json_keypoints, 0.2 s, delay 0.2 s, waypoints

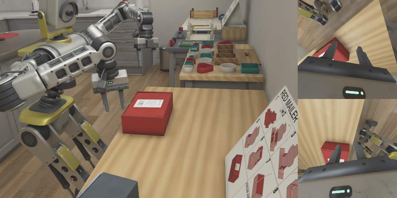R 387 -281 176, -1 18 -98, -92 -38 -6, 41. L 366 202 181, 0 -17 -98, 74 67 -12, 61. Base. Camera 735 -1075 570, -25 88 -40, 97 25 -5
{"right": {"points": [388.0, -302.2, 294.3, 415.0, -269.2, 178.1, 358.9, -292.2, 174.4]}, "left": {"points": [365.7, 222.9, 299.4, 395.8, 229.2, 176.5, 336.1, 175.0, 185.9]}, "base": [0.0, 0.0, 0.000]}

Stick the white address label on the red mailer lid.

{"done": true}
